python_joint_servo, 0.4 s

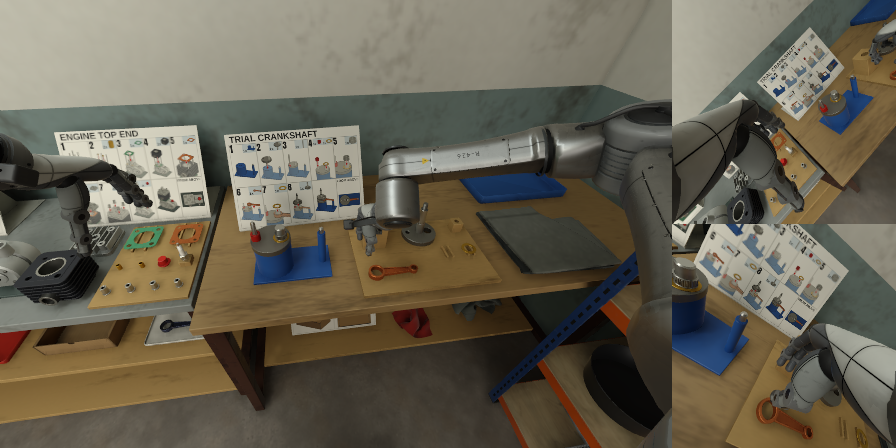R joints 82 61 -88 109 -129 62 -97, 619 -188 119, 1 1 -100, 100 -7 1, 39, tips 14 23 134, 26 78 136, 6 78 135, -11 43 71. L joints 54 83 -36 137 74 -73 50, 549 271 324, 0 0 -100, -94 34 0, 104, tips 9 10 133, 25 -112 135, 6 -113 135, -11 -113 131. Torso joints 705. Base. Camera 138 -15 632, 73 -14 -66, -19 -98 0
right.servo_j([1.425, 1.069, -1.543, 1.899, -2.247, 1.076, -1.685])
right.gripper.move(0.039)
right.move_thumb(0.014, 0.023, 0.134)
right.move_index(0.026, 0.078, 0.136)
right.move_middle(0.006, 0.078, 0.135)
right.move_ring(-0.011, 0.043, 0.071)
left.servo_j([0.947, 1.450, -0.633, 2.395, 1.296, -1.275, 0.877])
left.gripper.move(0.104)
left.move_thumb(0.009, 0.010, 0.133)
left.move_index(0.025, -0.112, 0.135)
left.move_middle(0.006, -0.113, 0.135)
left.move_ring(-0.011, -0.113, 0.131)
torso.move(0.705)
base.move(0.000, 0.000, 0.000)

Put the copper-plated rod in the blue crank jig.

right.servo_j([1.321, 1.195, -1.583, 1.931, -2.334, 0.959, -1.715])
left.servo_j([0.948, 1.449, -0.635, 2.393, 1.295, -1.276, 0.875])
